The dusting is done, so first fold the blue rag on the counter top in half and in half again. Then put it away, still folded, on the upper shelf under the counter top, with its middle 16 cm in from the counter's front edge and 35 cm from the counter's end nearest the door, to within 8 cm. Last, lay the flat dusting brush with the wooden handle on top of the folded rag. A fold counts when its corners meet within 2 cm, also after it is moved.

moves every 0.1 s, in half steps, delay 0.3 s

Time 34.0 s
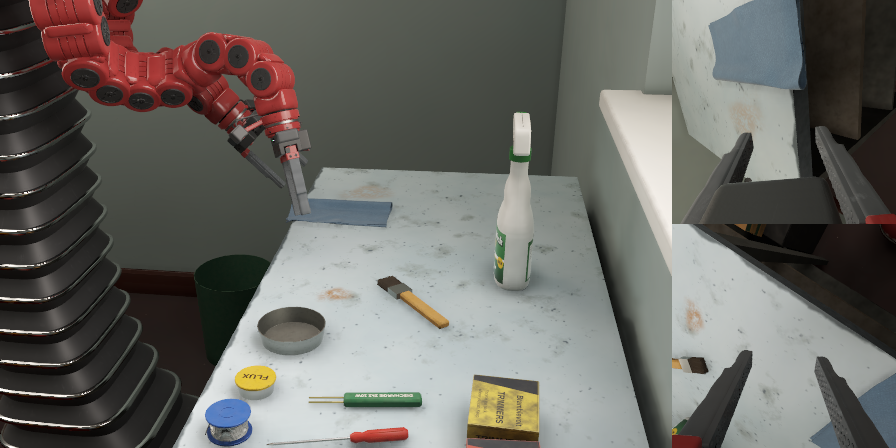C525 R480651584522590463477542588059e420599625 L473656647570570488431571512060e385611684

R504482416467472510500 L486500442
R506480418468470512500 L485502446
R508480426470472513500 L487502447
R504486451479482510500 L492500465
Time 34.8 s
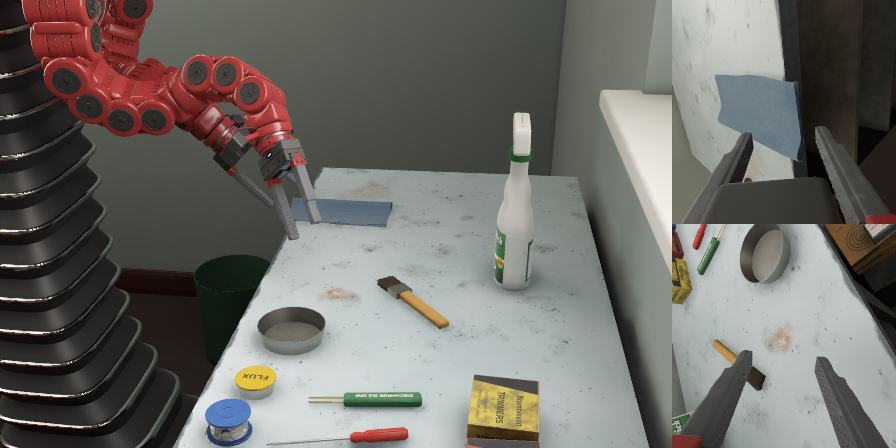C525 R483645554530574441444564552059e416607608 L469658626570570488431571512060e385611669

hold
hold
hold
L500500500
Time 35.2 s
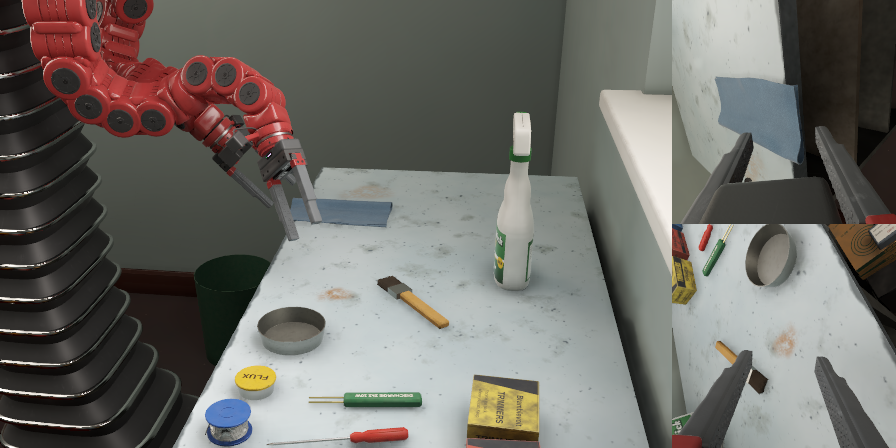C525 R483645554530574440444565551059e416607608 L469658626570570488431571512060e385611669

hold
hold
hold
L508514497
L519532491500500500497
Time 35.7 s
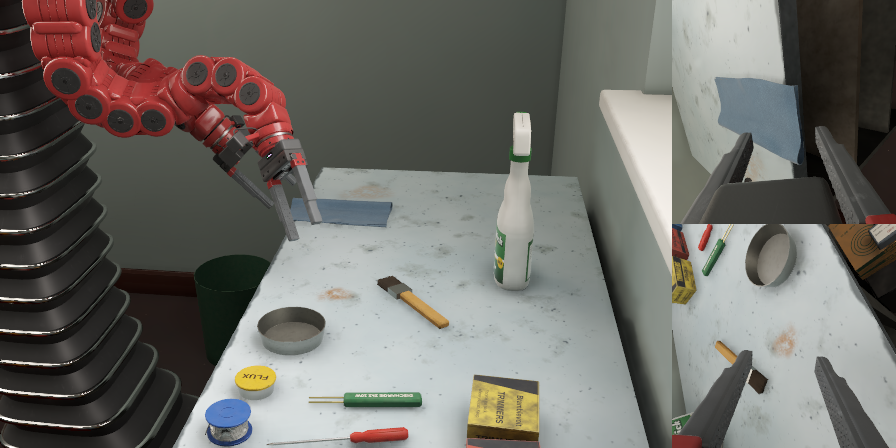C525 R483645553530574440444565551059e416607608 L469658626570570488431571512060e385611669

L526546487
L530546487
L534532488
L535514492
L526482498
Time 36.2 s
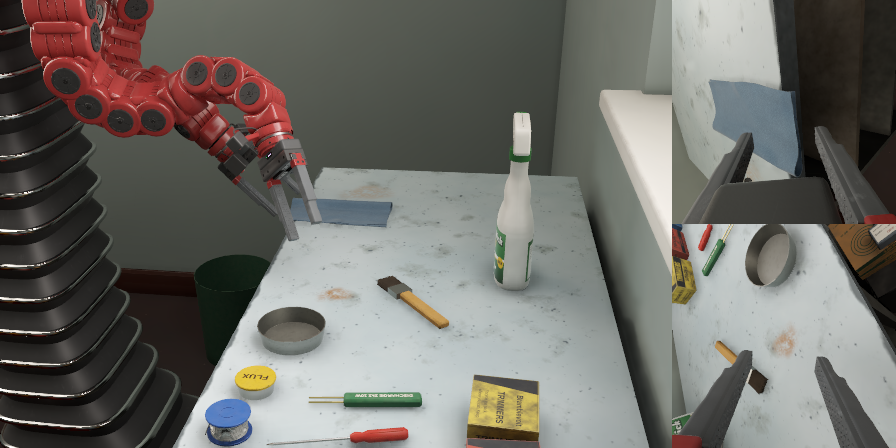C525 R483645553530574440444565551059e416607608 L472663625570570488431571512057e388613667

L510462500e507490493
L496468499
L490488502500500500493
L484508503
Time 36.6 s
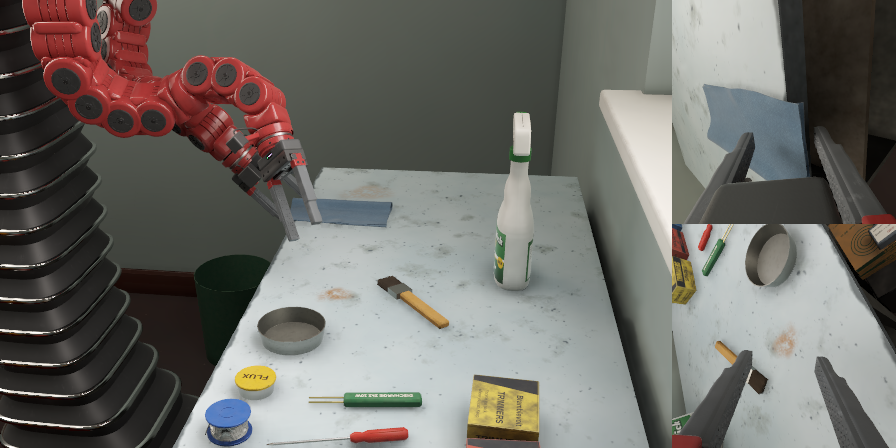C525 R483645553530574440444565551059e416607608 L478667623570570488431571512057e394615665

L485512505500500500472
L482514503
L484512503
hold
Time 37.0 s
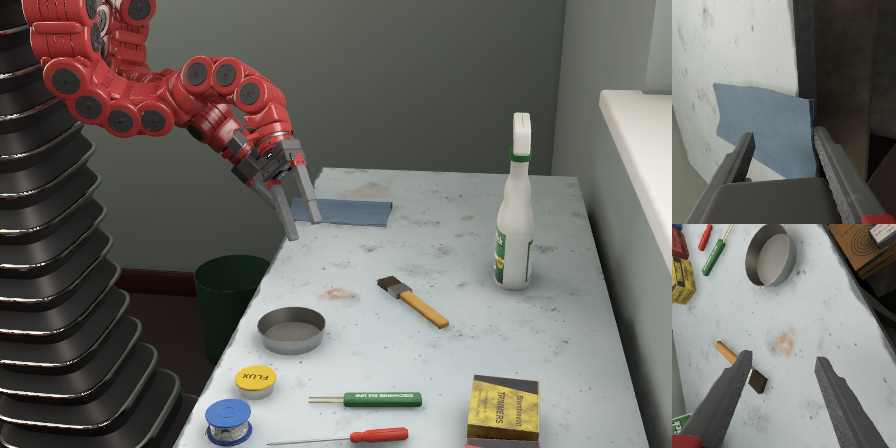C525 R483645553530574440444565551059e416607608 L477663623570571488430571512050e392614664

L494502501
hold
L498498500500500500471
hold
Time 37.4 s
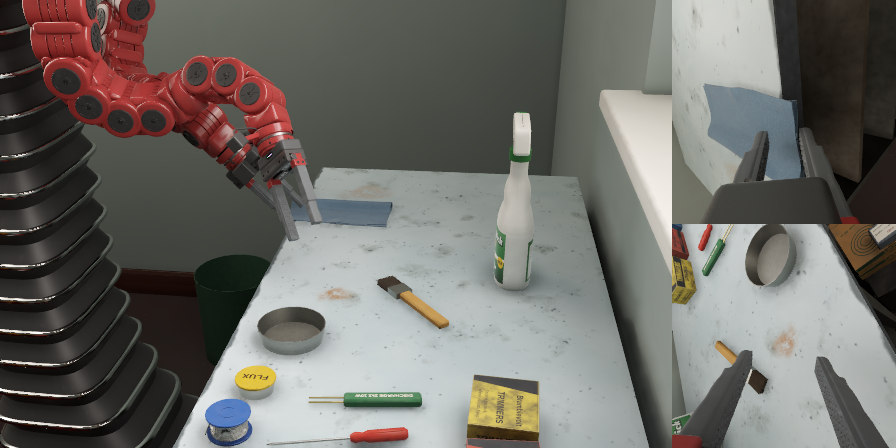C525 R483645553530574440444565551059e416607608 L475666623570571488431571512029e390614665

hold
hold
hold
hold
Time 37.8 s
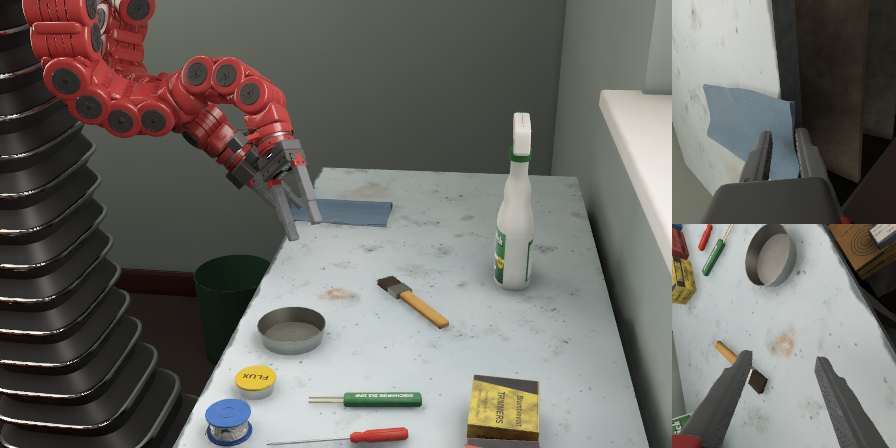C525 R483645553530574440444565551059e416607608 L475666623570571488430571512015e390614665

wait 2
R502490477489490508500 L504480501501498504500
R508480454480480514500 L514460500502498510500
R514472441475472519500 L530444495503500518500
R516466442473472521500 L541440493506500523500
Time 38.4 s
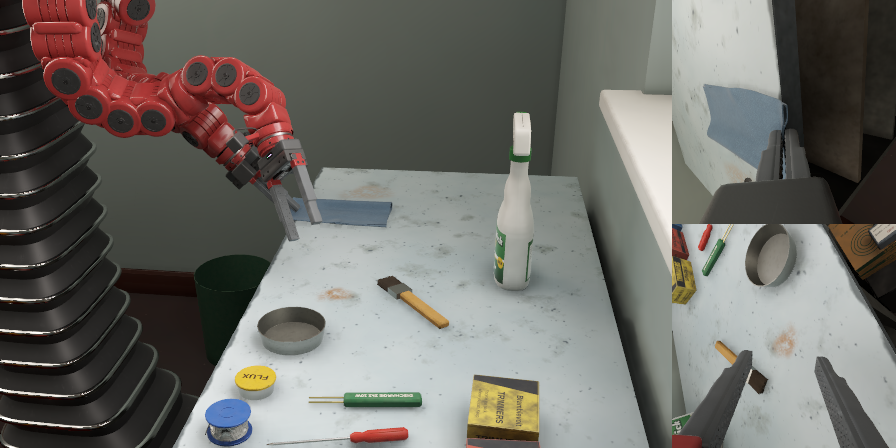C525 R483645553530574440444565551059e416607608 L475666623570571488431571512002e390614665

R518462450473472523500 L555438489505500530500
R521458458476472524500e518492464 L563442487506500535500
R525454467478470526500 L567454487507500539500
R528448473478470526500 L569466486507500541500
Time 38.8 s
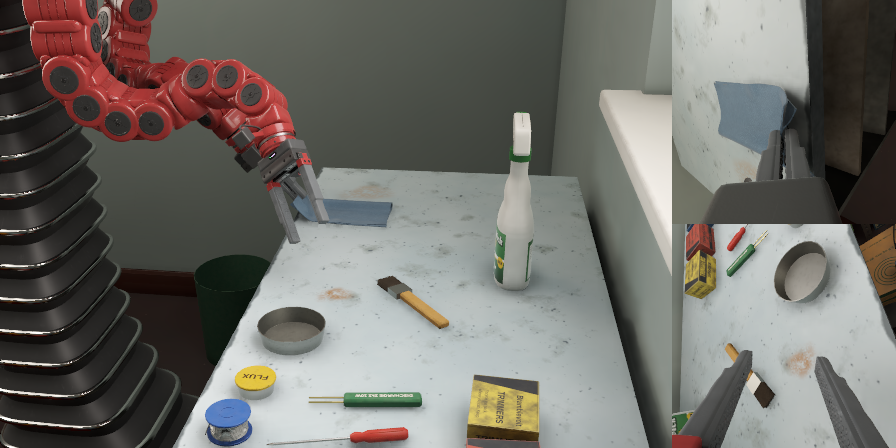C525 R485641544532569435430564533059e417608600 L479658623563577489424564513002e398611662

R531444482478470526500 L571488488507500541500
R534440488480470526500 L571508490507500541500
R534438494480470526500 L569528488506500537500
R533436500482472525500 L565544489506500534500
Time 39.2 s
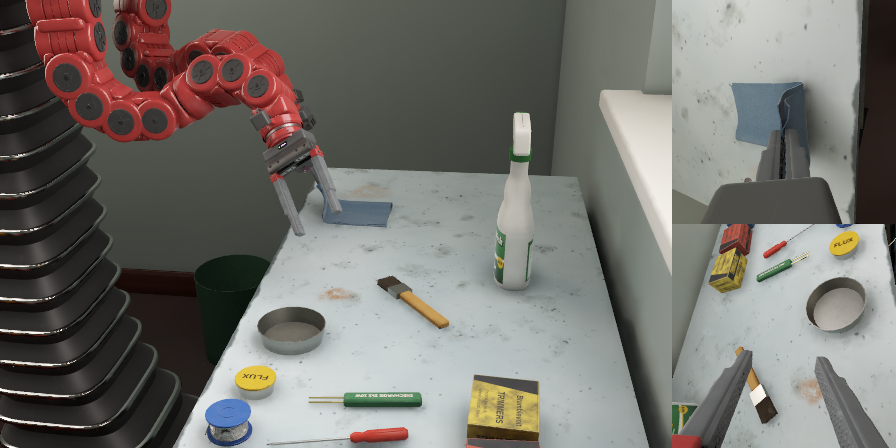C525 R490633537533564431417554510059e421606593 L492650620544590492412544515002e422603650

R536432508482472525500 L557550490503500530500
R539428512484470525500 L550550493502500524500
R540424518484470525500 L541540493501500518500
R542420521484468525500 L532530495500500514500
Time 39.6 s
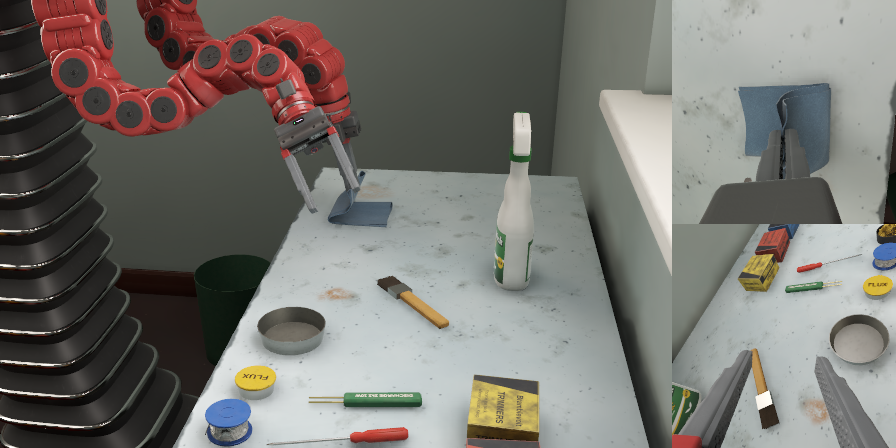C525 R496622536536561430409539487059e426601588 L505654617520598498403520517002e448594642

R545416527484468525500e554448495 L518516497499500508500
R548412530484468525500e557444500 L504508499499500504514
R545414535484468523500
R541418536485470521500
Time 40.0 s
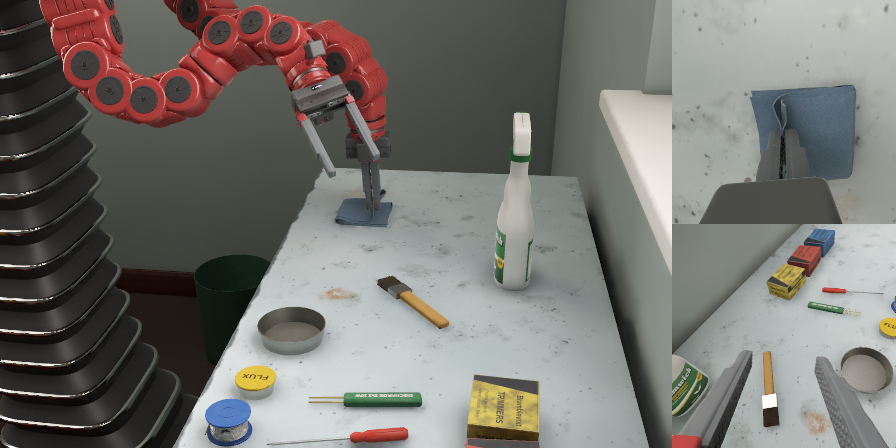C525 R504609538540560431408522466059e434593584 L514663616506600500402506517002e467586641

R528440524490480514500 L506500499499500496500
R514470512495490507500 L516500497499500492500
L524500496498500488500
R498496502 L526500496498500488500
